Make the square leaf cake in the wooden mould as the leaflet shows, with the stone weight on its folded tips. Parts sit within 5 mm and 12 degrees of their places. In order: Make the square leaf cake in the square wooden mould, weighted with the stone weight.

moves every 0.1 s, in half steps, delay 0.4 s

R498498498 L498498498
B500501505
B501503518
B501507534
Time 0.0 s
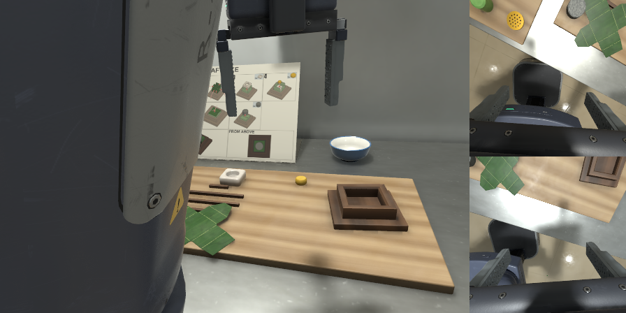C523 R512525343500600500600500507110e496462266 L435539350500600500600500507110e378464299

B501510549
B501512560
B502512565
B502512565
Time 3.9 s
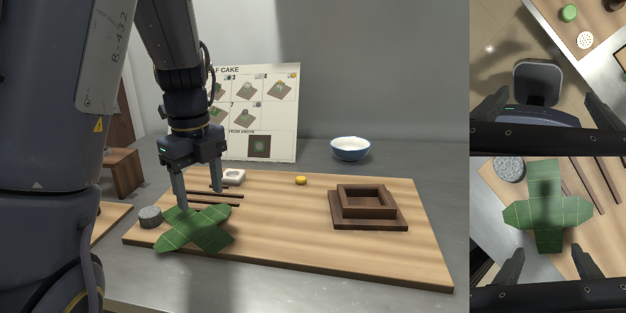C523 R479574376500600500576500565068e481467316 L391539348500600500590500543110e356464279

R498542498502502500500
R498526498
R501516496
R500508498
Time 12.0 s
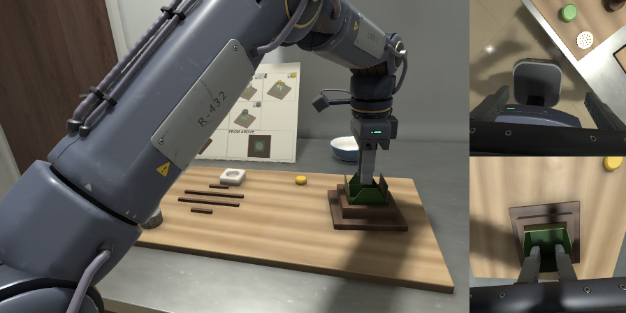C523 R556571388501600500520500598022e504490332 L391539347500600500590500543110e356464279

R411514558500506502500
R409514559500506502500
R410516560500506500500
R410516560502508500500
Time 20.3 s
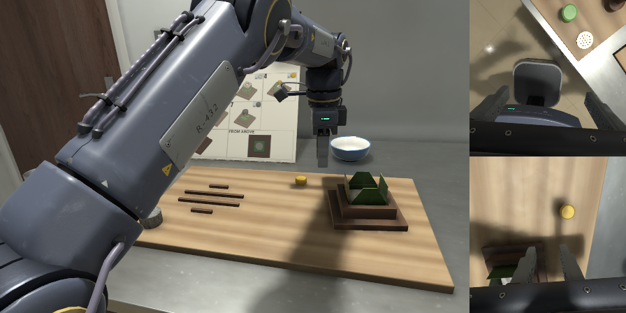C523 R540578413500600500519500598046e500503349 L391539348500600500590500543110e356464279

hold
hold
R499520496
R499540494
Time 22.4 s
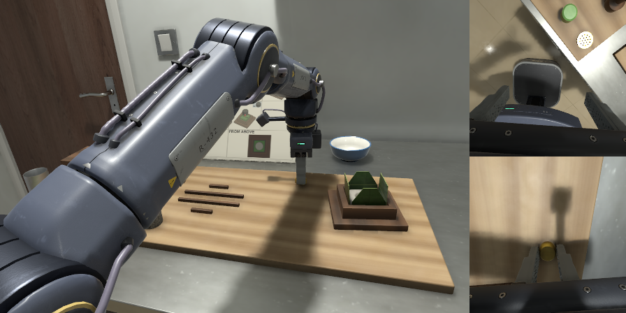C523 R534592421500600501519499598025e499511354 L391539348500600500590500543110e356464279

R530428453500498500500
R547452430
R555468417
R556476415
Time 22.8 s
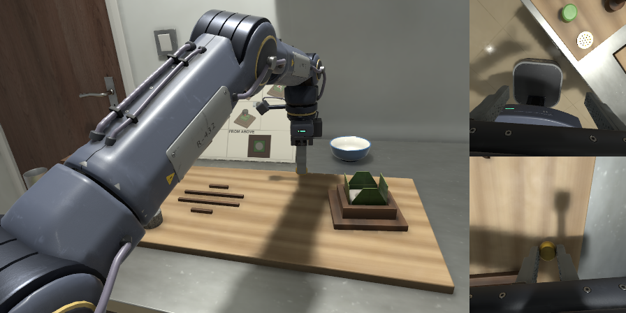C523 R535580420500600500519500598024e499505351 L391539348500600500590500543110e356464279

R558484416
R557492418
R550496424
R536498444
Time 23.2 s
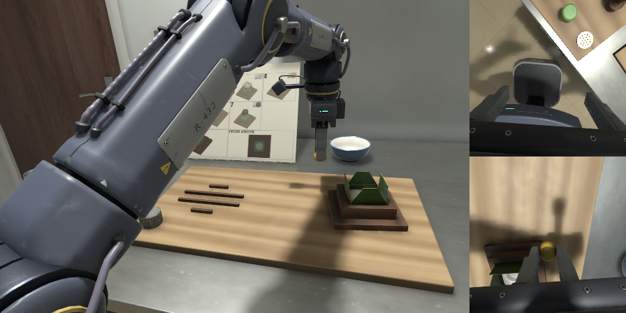C523 R545571405500600500518500598024e502495340 L391539347500600500590500543110e356464279

R521498467
hold
hold
hold
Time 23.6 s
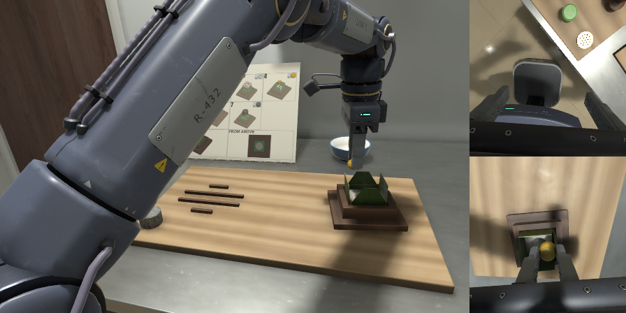C523 R557569389500600500518500598025e505491332 L391539348500600500590500543110e356464279

R499520496
R499542496
R499552496
R499546496
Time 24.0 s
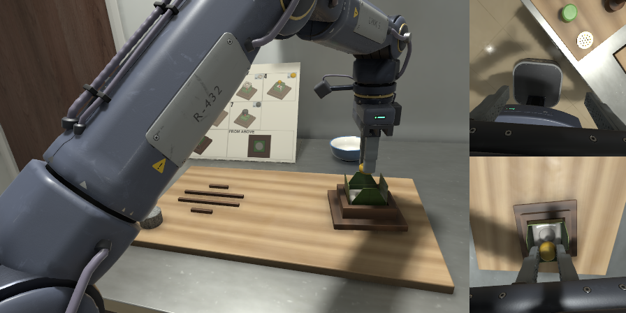C523 R558570387500600500518500598025e506491332 L391539348500600500590500543110e356464279

R498532498500500498500
R498522498
R498516498
R499514496500500500508
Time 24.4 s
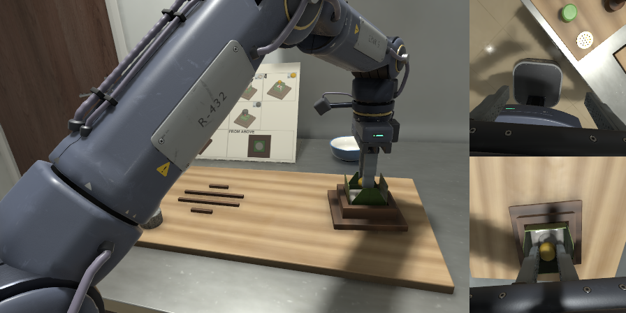C523 R558580386500600500518500598025e507494333 L391539348500600500590500543110e356464279

R498508498
hold
hold
hold
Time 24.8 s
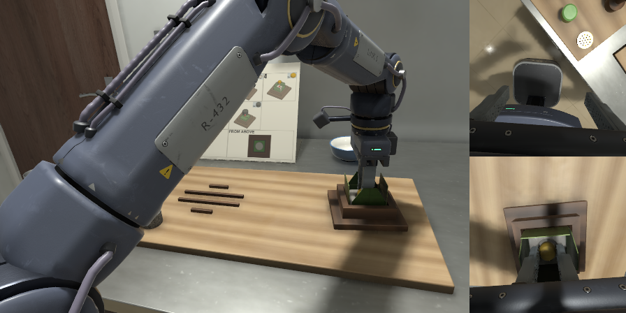C523 R558584386500600500518500598025e508495334 L391539348500600500590500543110e356464279

hold
R498478498
R500456498
R500444498
R498446498500500500540
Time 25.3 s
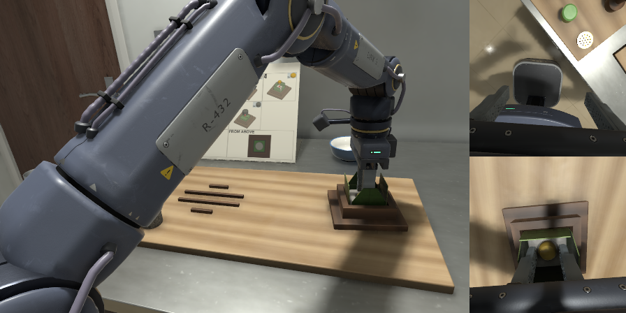C523 R558585386500600500518500598033e508495334 L391539348500600500590500543110e356464279

R498466500500500500540
R500488498500500500540
R500498498500500500540
R498498498500500500540
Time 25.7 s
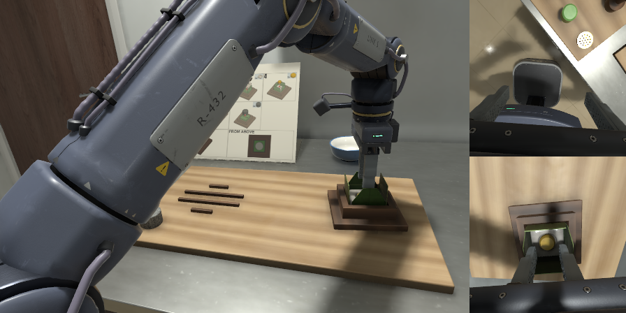C523 R558575386501600500518500598033e506492333 L391539348500600500590500543110e356464279

R498498498502500500527
hold
R499498496500500500500
hold
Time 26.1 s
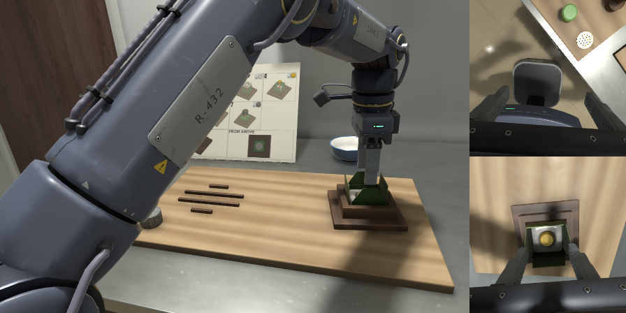C523 R558573387501600500518500598073e506492333 L391539348500600500590500543110e356464279

hold
R500500498
R500516498
R498532498500500500460
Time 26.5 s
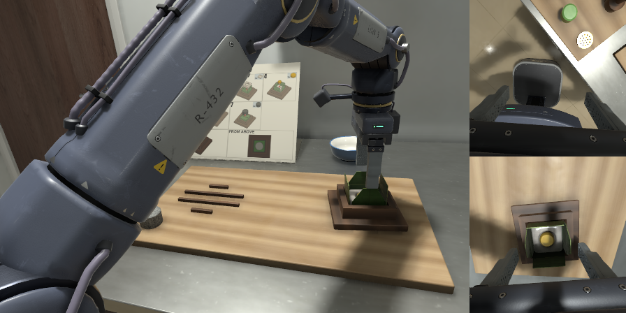C523 R558573386500600500518500598087e506491332 L391539348500600500590500543110e356464279

R499526496500500500460
R499510496500500500460
R498502498
R498502498
R498504498
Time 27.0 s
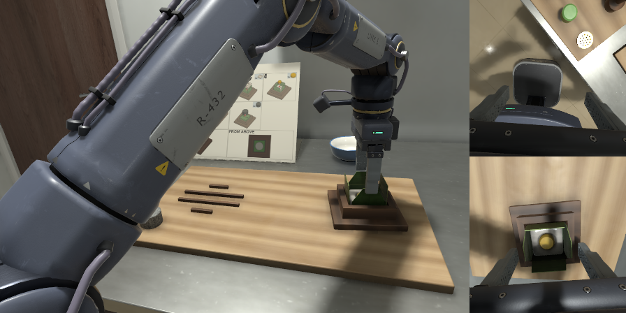C523 R558578387500600500518500598087e507493333 L391539348500600500590500543110e356464279

R498506498500500500460
R498508498500500500490
R500512498502500500490
R501512496502500500488
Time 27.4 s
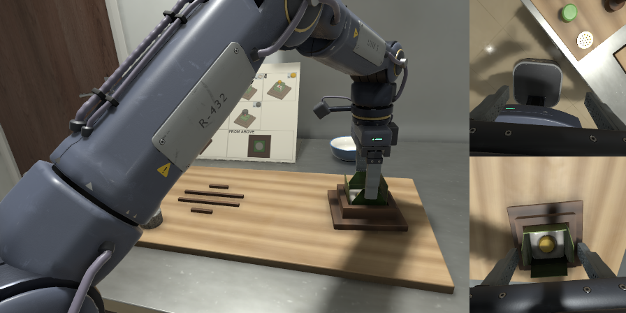C523 R558579386500600500518500598071e507494333 L391539348500600500590500543110e356464279

R499510496
R498506498
hold
hold
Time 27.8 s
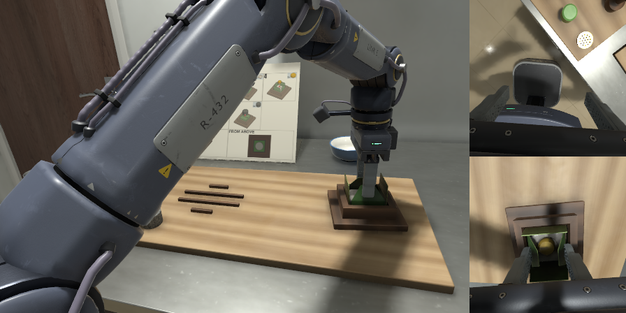C523 R558582386500600500518500598041e508495334 L391539348500600500590500543110e356464279

hold
hold
R498498498
hold
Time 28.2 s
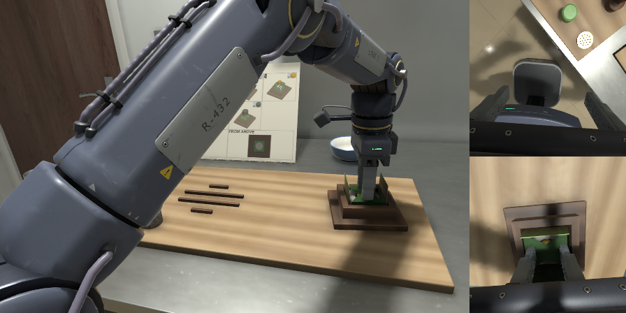C523 R558583386500600500518500598035e508495334 L391539348500600500590500543110e356464279

hold
R498480498
R498460498500500500540
R498448498500500498540
R498448498500508500540
R500466498500544500540
R500488498500582500530
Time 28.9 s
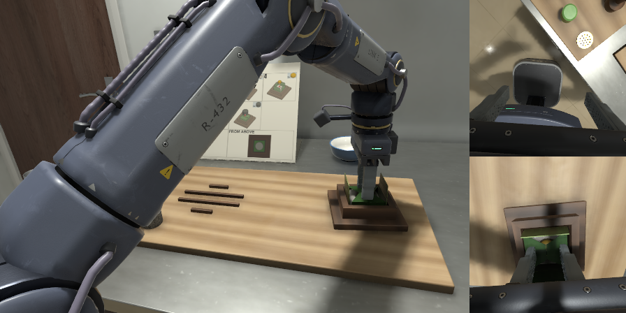C523 R558581386500600500518500598035e507493333 L391539348500600500590500543110e356464279

R498498498500600500500
R498498498500602500500
R498498498500602500500
R498498498500602500500
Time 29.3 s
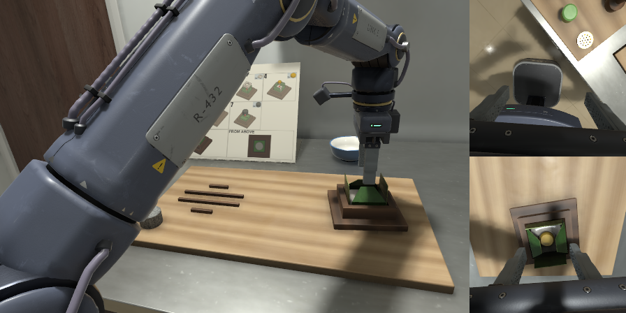C523 R558572386500600500540500592075e505491333 L391539348500600500590500543110e356464279

R498498498500606500500
R499502496500596500500e498504508
R498520498500560500500
R499536496500522500460
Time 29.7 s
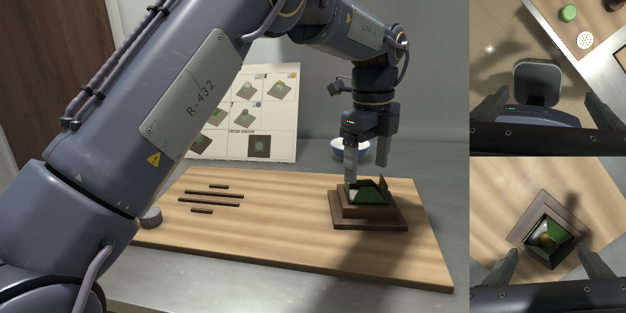C523 R558573387500600500593500537086e503491336 L391539348500600500590500543110e356464279

R498528498500504500460
R498510498500500500460
R498502498
R499502496
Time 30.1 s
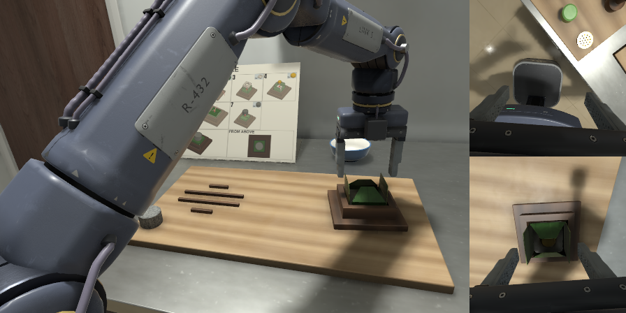C523 R558576387500600500598500482086e503493337 L391539348500600500590500543110e356464279

R501504496500498500460
R500504498
R498508498
R498512498
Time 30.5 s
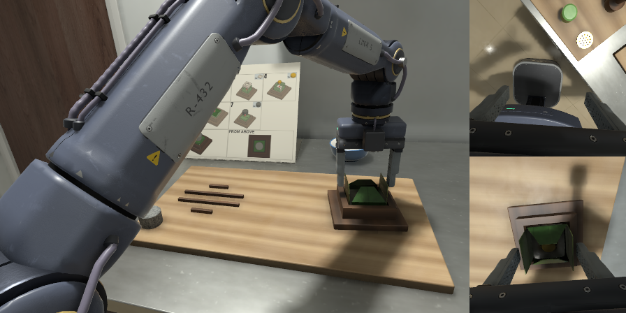C523 R558579387500600500598500481067e503493338 L391539348500600500590500543110e356464279

R498512498500500500497
R498510498
R498506498
hold
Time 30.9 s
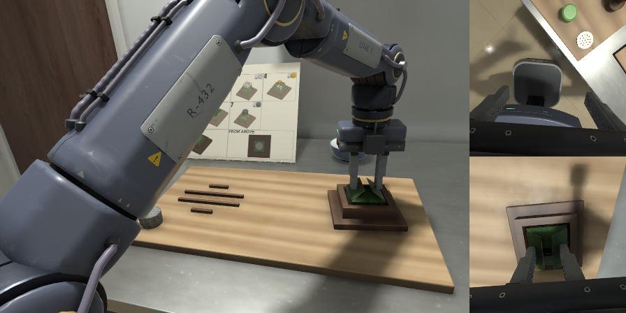C523 R558581386500600499598500482035e503494338 L391539348500600500590500543110e356464279

hold
hold
R498468498502500500503
R492440498502500500533
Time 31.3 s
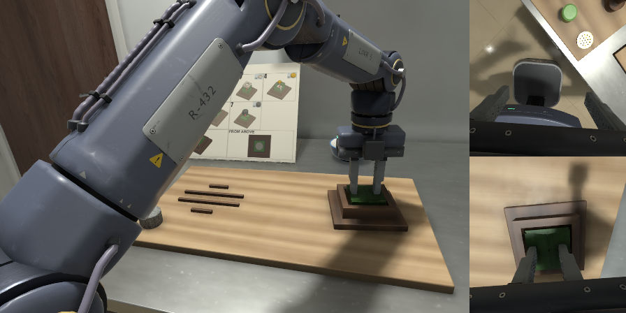C523 R558583386500600499598500482032e504495339 L391539348500600500590500543110e356464279

R457444500
R418470502
R397488504
R393498503
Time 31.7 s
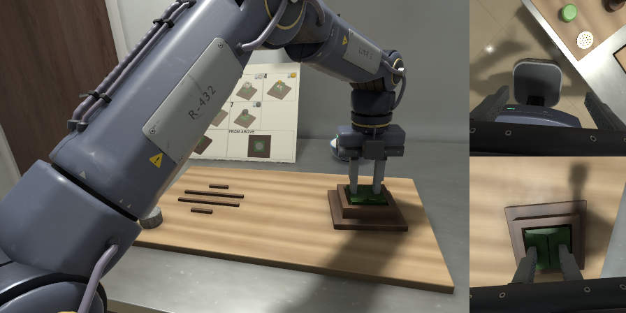C523 R558579387500600500598500482032e502492337 L391539348500600500590500543110e356464279

R394504501
R396504501
R391504503
R393504503
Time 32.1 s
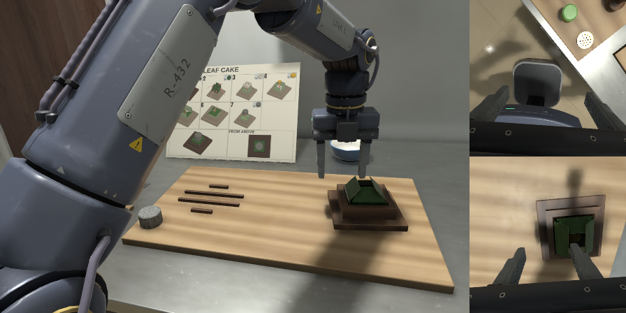C523 R540573388500600500598500482065e493481333 L391539348500600500590500543110e356464279

R393504503
R396504501
R396506501
R393506503
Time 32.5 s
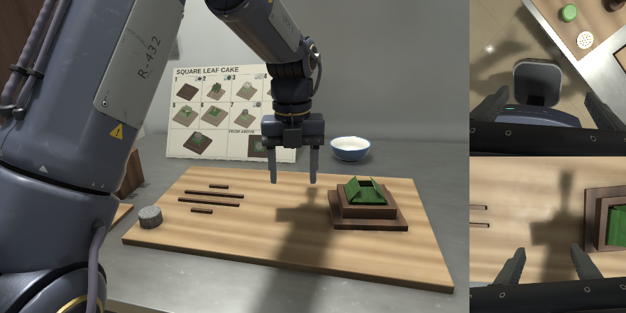C523 R517575389500600500598500482065e485474329 L391539348500600500590500543110e356464279

R393504503
R391504503500500500500
R393504503
R395506503
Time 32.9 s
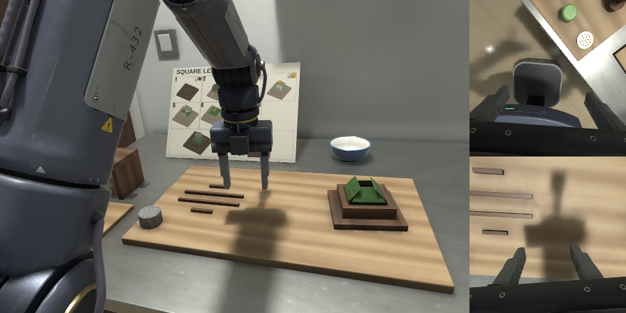C523 R494577390500600500598500482065e480472328 L391539348500600500590500543110e356464279

R393506503
R396504501
R414502501
R433502501
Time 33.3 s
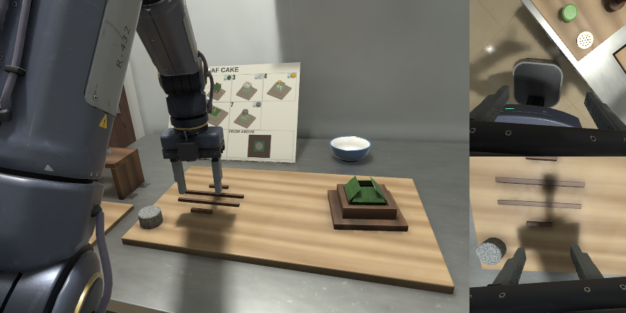C523 R471578391500600500598500482065e474471330 L391539348500600500590500543110e356464279

R463502501
R486500497
hold
hold
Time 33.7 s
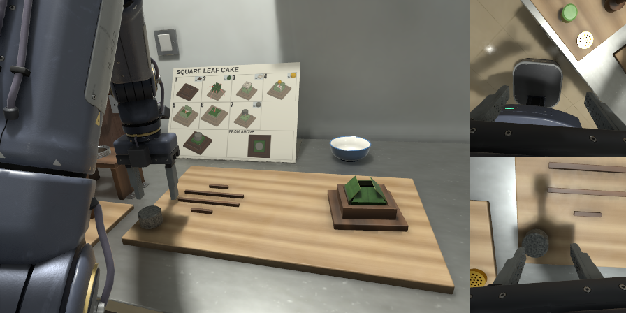C523 R450579392500600500598500482065e468472334 L391539348500600500590500543110e356464279

R503524496
R506550493
R504554493
R501542496
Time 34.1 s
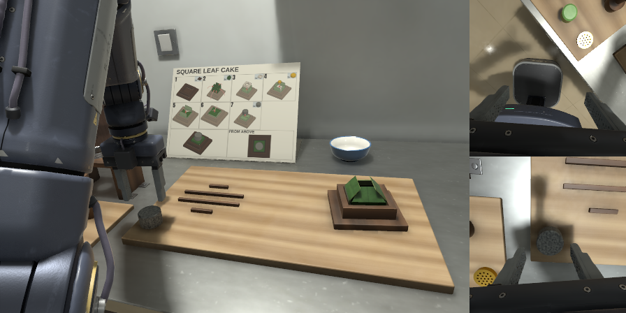C523 R447580392500600500598500482065e468472335 L391539348500600500590500543110e356464279

R500522498e503512515
hold
R498498498
R496498497500500500476
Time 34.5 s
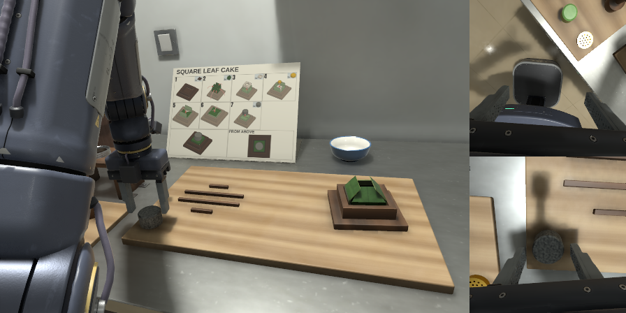C523 R448589392500600500598500482065e466475340 L391539348500600500590500543110e356464279

R498498498
hold
hold
hold
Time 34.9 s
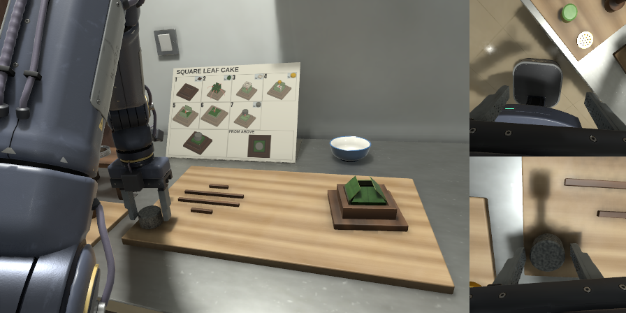C523 R448591392500600500598500482065e467476341 L391539348500600500590500543110e356464279

hold
hold
hold
R498474498
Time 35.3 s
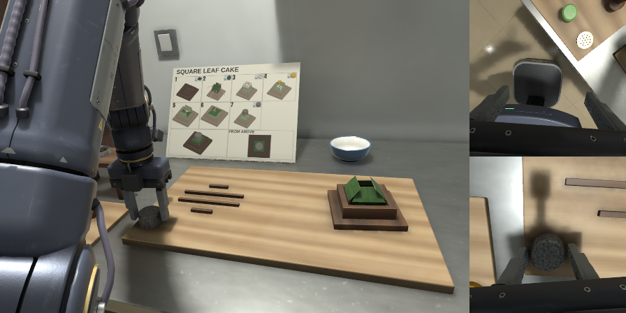C523 R448591392500600500598500482048e467476341 L391539348500600500590500543110e356464279

R502448498502500498490
R523428497
R548428493500500500500
R579450493
R601476496
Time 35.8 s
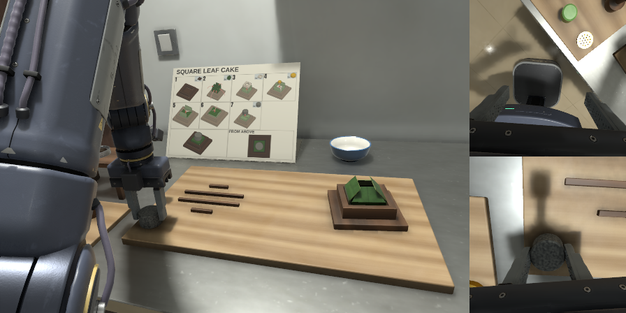C523 R448588392500600500598500482047e468474337 L391539348500600500590500543110e356464279

R609488495
R610488492
R612488492
R607490493
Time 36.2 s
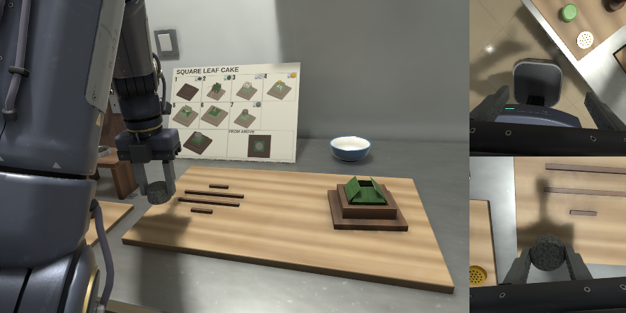C523 R461576391500600501598500482047e474470329 L391539347500600500590500543110e356464279

R607490493
R610490492
R610490492
R610488492
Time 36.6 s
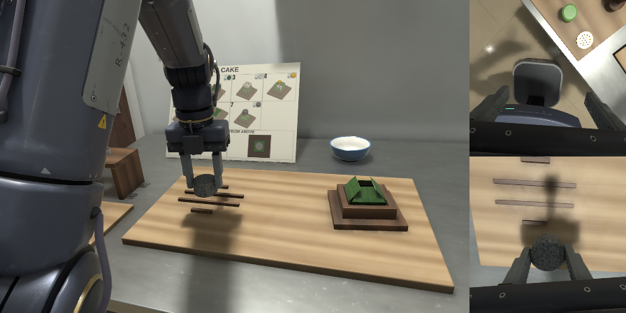C523 R485574390500600500598500482047e479470326 L391539348500600500590500543110e356464279

R609488493
R607490493
R609492493
R612492492
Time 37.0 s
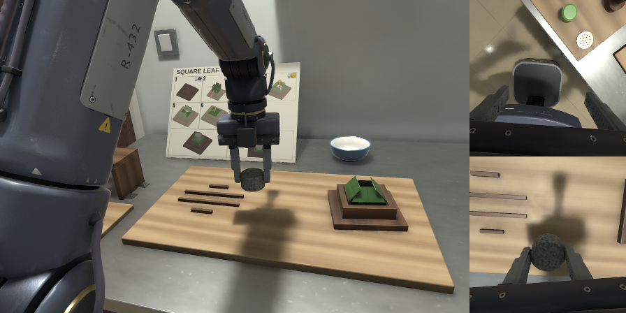C523 R510572389500600501598500482047e484473327 L391539348500600500590500543110e356464279

R607494493
R604496492
R593498492
R571498494
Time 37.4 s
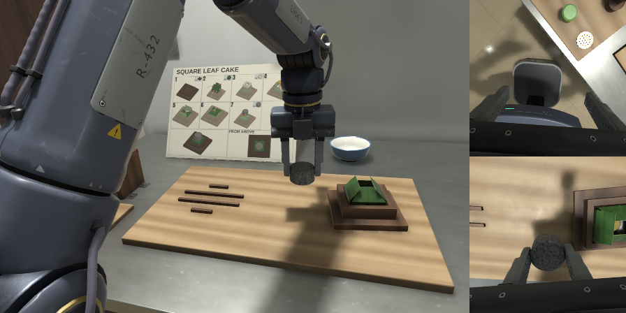C523 R534570388500600500598500482047e491480332 L391539348500600500590500543110e356464279

R538498495
R511498496
R500496498
hold
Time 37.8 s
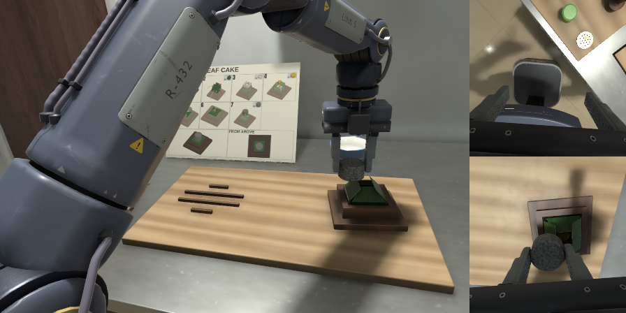C523 R555570386500600500598500482047e500489336 L391539348500600500590500543110e356464279

R498498498
R498500498
R498514498
R498526498500500502500
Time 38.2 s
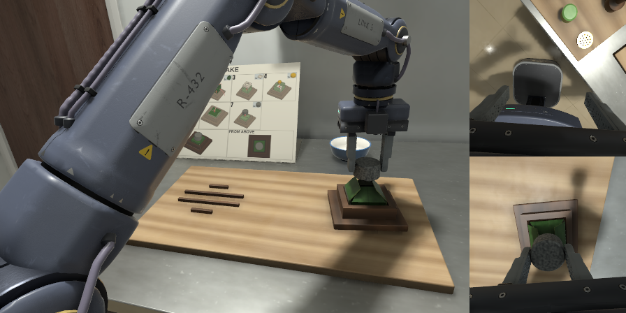C523 R558570386500600501598500482047e501490337 L391539348500600500590500543110e356464279

R498528498
R500524498500500500500
R498522498
R498520498
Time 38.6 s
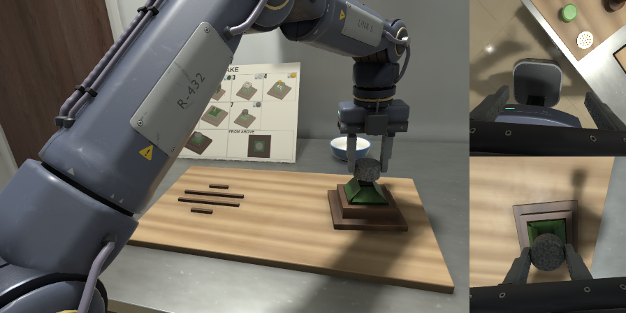C523 R558573386500600500598500482047e502492337 L391539348500600500590500543110e356464279

R498512498
hold
hold
R498500498500500500511
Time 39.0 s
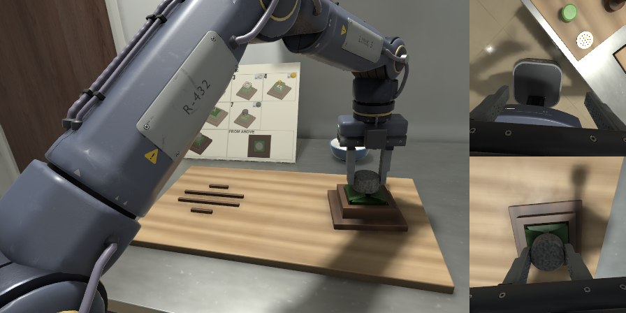C523 R558579386500600500598500482047e502494339 L391539348500600500590500543110e356464279

hold
hold
hold
hold
hold
